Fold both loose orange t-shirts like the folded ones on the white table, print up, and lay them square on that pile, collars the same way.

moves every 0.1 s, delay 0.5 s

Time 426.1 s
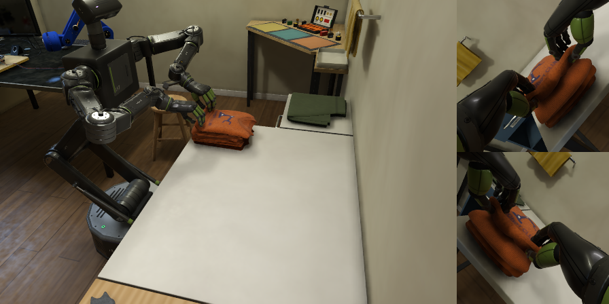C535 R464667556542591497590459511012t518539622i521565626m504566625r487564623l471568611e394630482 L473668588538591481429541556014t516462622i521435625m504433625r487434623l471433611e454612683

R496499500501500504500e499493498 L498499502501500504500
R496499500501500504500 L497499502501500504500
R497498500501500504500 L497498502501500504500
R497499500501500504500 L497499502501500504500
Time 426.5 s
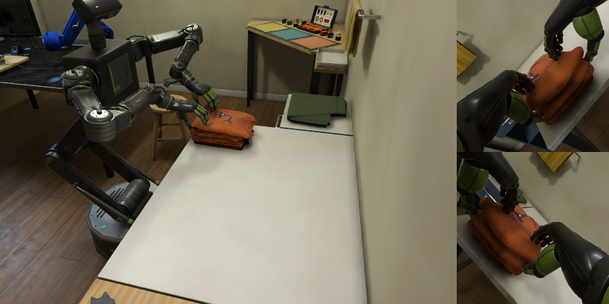C535 R463667555536593498593464511057t515510624i521583625m504582625r487582622l472584609e394628482 L472668588532593483426536557057t515490624i521417625m504417625r487417622l472416609e453610683

R497498499501500504500 L497498502501500504500
R496498499501500504500 L497498502501500504500
R497498500501500504500 L497498502501500504500
R497498500501500504500 L497498502501500505500e498492500
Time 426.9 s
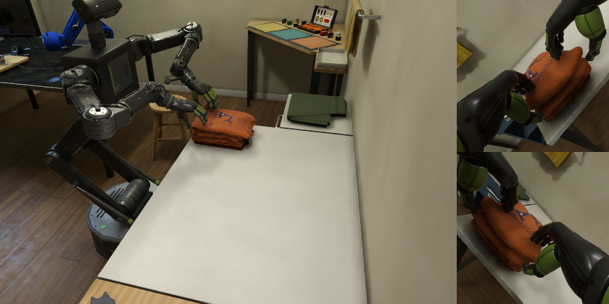C535 R462667555530596500595471510056t515511624i521582625m504582625r487583621l472585609e394625482 L471668589525596485424529558057t515489624i521417625m504417625r487417622l473415609e453608684

R497498500501500504500 L497498502501500504500
R497498500501500504500 L497498502501500504500
R497497500501500504500 L498498502501500504500
R497497500501500504500 L499497502501500504500
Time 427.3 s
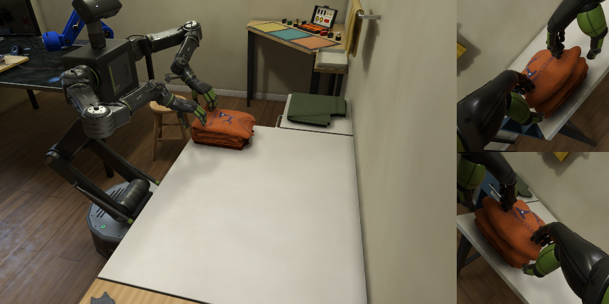C535 R461667555524597501596476510056t515511624i521582625m504582625r487583621l472585609e394624481 L470667590520597486422525558057t515489624i521417625m504417625r487417622l473415609e452607685

R498497500501500504500 L499497501501500504500
R500498500501500504500 L499497500501500504500
R500498501501500503500
hold
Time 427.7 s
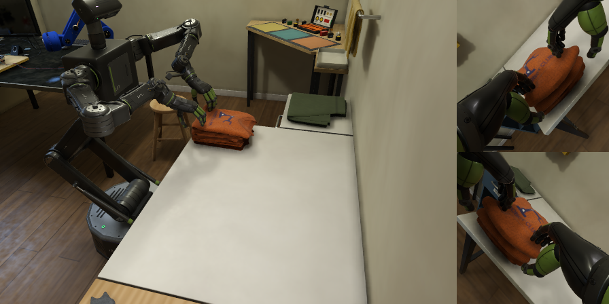C535 R459666555518598503598482510056t515511624i521582625m504582625r487583621l472585609e393623481 L469667591513598488421518558057t515489624i521417625m504417625r487417622l473415609e451604685

R499499500
hold
hold
hold
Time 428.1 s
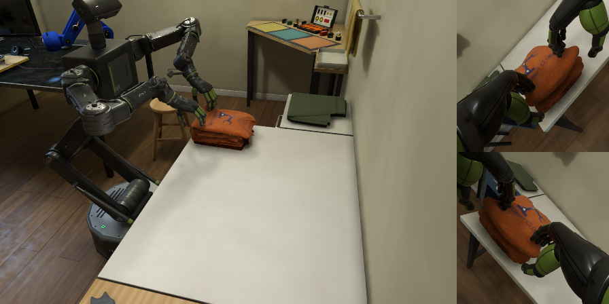C535 R459666555512599505599488509056t515511624i521582625m504582625r487583621l472585609e394621482 L469666591508599489420513558057t515489624i521417625m504417625r487417622l473415609e451603685

hold
R499500501 L500500501
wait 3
R499501501 L499501500
R499503501 L499503500
R499504500 L499504500
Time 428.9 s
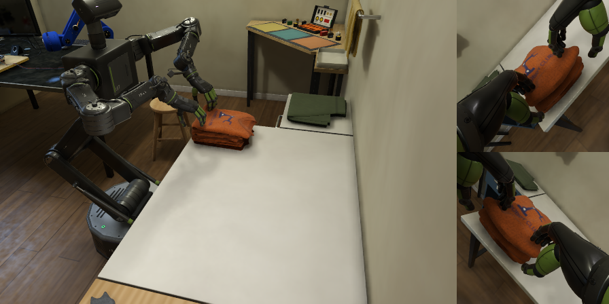C535 R459666555512599505599488509056t515511624i521582625m504582625r487583621l472585609e394621481 L469667591508599489420513559057t515489624i521417625m504417625r487417622l473415609e451603685

R499504500 L499505501
R499504500 L498504501
R498503501 L498503501
R496502501 L497502501
R494501502 L496501501
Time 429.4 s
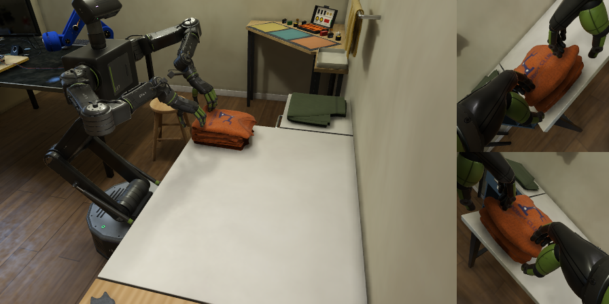C535 R459667555512599505599488509056t515511624i521582625m504582625r487583621l472585609e394622482 L469668591508599489420513559057t515489624i521417625m504417625r487417622l473415609e451603685

R494500502 L495500501
R494499502 L495499501
R494499501 L495499502
R494499501 L496499502i500501500
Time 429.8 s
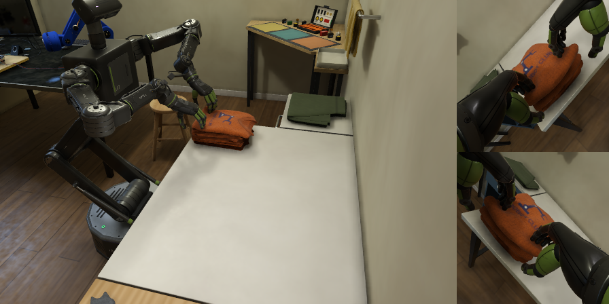C535 R459669555512599505599488509056t515511624i521582625m504582625r487583621l472585609e394623482 L469670591508599489420513559057t515489624i521417625m504417625r487417622l473415609e451605685

R495499501 L496499501
R496499501
R497499501 L498499500
hold
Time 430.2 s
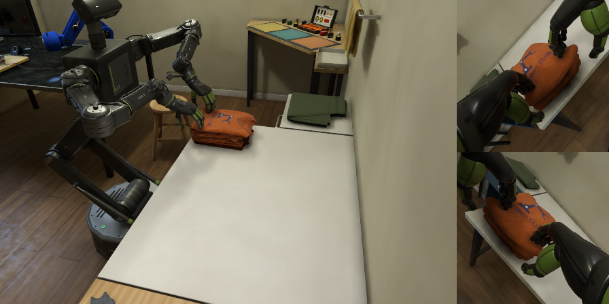C535 R456669556512599505599488509056t515511624i521582625m504582625r487583621l472585609e394624481 L467670591508599489420513559057t515489624i521417625m504417625r487417622l473415609e452605685

hold
hold
hold
hold
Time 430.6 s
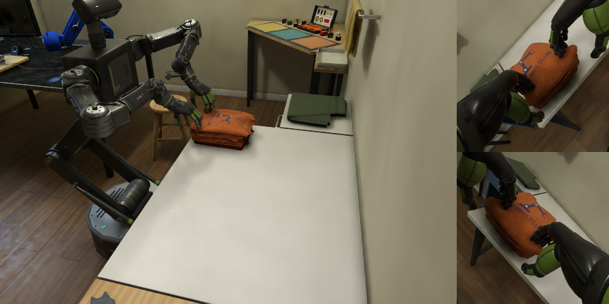C535 R455669556512599505599488509056t515511624i521582625m504582625r487583621l472585609e393624481 L466670592508599489420513558057t515489624i521418625m504417625r487417622l473415609e451605686

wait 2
R498499501 L498499501
R497499501 L497499501
R496499501e500496500 L496499501
R496499501 L496499501
R497498501 L496499501
R497498501 L496499501501500500500
R497498501 L496498501
R498496500 L497496501
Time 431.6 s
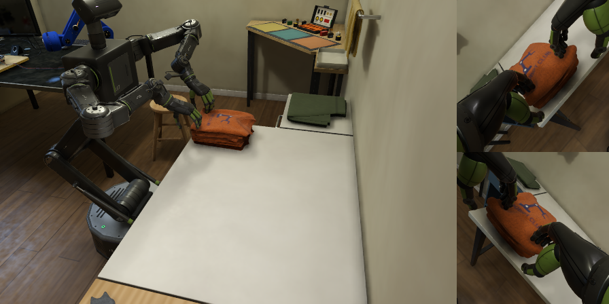C535 R454669556512599505599488509056t515511624i521582625m504582625r487583621l472585609e393624481 L466670592508599489420513558057t515489624i521418625m504417625r487417622l473415609e451605686

R499492500 L498492501e498492501
R499489500 L499489501
R499486500 L499486500
R499483499 L500484502
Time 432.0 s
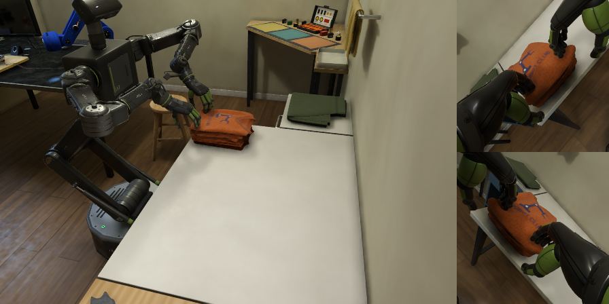C535 R453669557512599505599488509056t515511624i521582625m504582625r487583621l472585609e393623481 L464670592508599490420513559057t515489624i521418625m504417625r487417622l473415609e451605686

R500478495500500501500 L502479505500500502500
R500474491501499503500 L504474509500499503500
R500473488501499504500 L505473511501499503500
R499475487501500504500 L505475512501499503500e488485513
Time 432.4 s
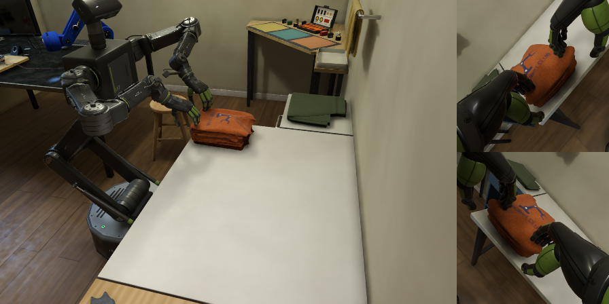C535 R453666557512599505599488509056t515511624i521582625m504582625r487583621l472585609e393621481 L464667593508599490420512559057t515489624i521418625m504417625r487417622l473415609e451603686

R499477485501500503500 L506477514501499504500
R499479484501501503500 L506479516501498503500
R499481482501503502500 L506481517500497503500
R498483481500504502500 L506482518500496502500
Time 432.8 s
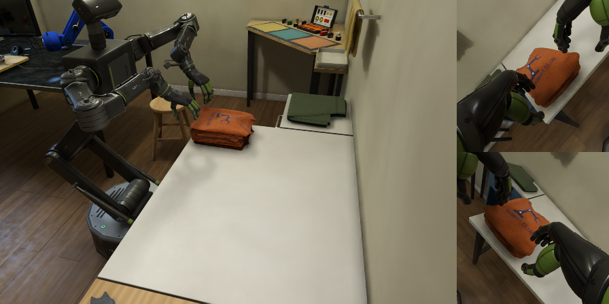C535 R453655553508599506599491510056t515511624i521582625m504582625r487583621l472585609e390615479 L465656596505599491419509558057t515489624i521418625m504417625r487417622l473415609e447597691

R497483478500504502500 L506482520501496502500
R497484477500504502500e484492494 L506483521501496502500
R497485475501504502500 L507484523500496502500
R497487474501504502500 L508486525500496502500
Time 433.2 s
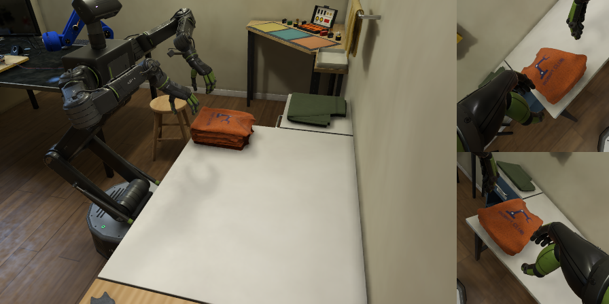C535 R452647547505600507599495509056t515511624i521582625m504582625r487583621l472585609e386612477 L468648601501600492417505556057t515489624i521418625m504417625r487417622l473415609e443594695

R496489472500504502500 L508488526501496502500
R496490473500504502500 L507489525501496502500
R497494483500503501500 L504493516
hold
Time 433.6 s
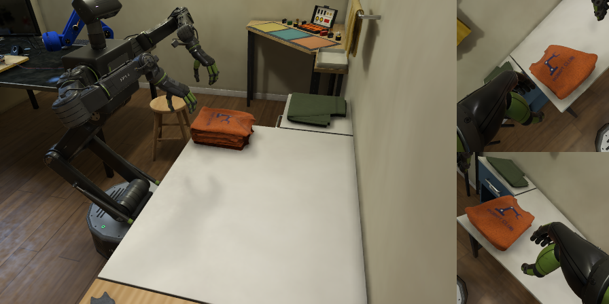C535 R451641538502600508600497503056t515511624i521582625m504582625r487583621l472585609e379610475 L471641610498600492414502551057t515489624i521418625m504417625r487417622l473415609e438593702

R500499500
hold
hold
hold
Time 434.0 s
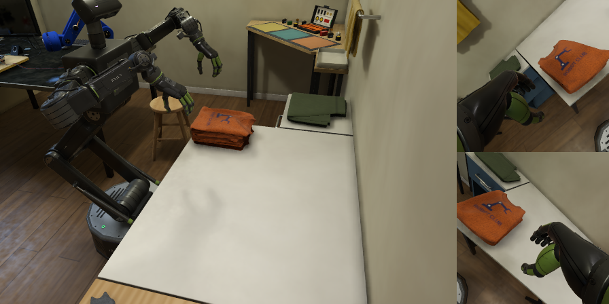C535 R450636527500600509600500497056t515511624i521582625m504582625r487583621l472585609e372610473 L474636620495600492411500546057t515489624i521418625m504417625r487417622l473415609e433596708

hold
hold
hold
hold
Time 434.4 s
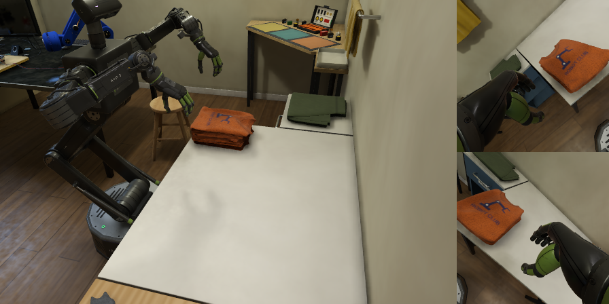C535 R450636526500600509600500497056t515511624i521582625m504582625r487583621l472585609e372610472 L474636621495600493411499546057t515489624i521418625m504417625r487417622l473415609e432596709

hold
hold
hold
hold
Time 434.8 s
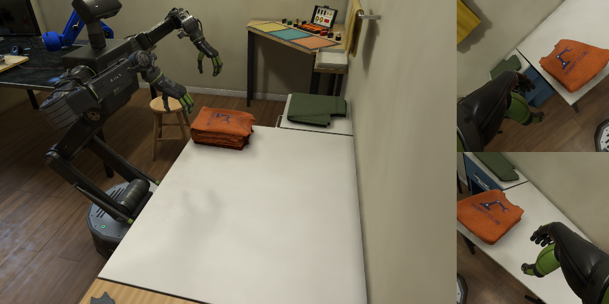C535 R450636526500600508600500497056t515511624i521582625m504582625r487583621l472585609e372610473 L474636621495600493411499546057t515489624i521418625m504417625r487417622l473415609e432596709

hold
hold
hold
hold
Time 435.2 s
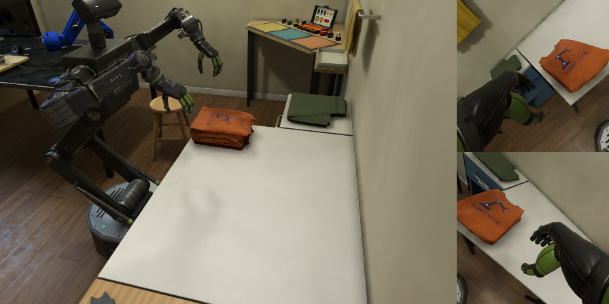C535 R450636526500600508600500497056t515511624i521582625m504582625r487583621l472585609e372610472 L474636621495600493411499546057t515489624i521418625m504417625r487417622l473415609e432596709

done
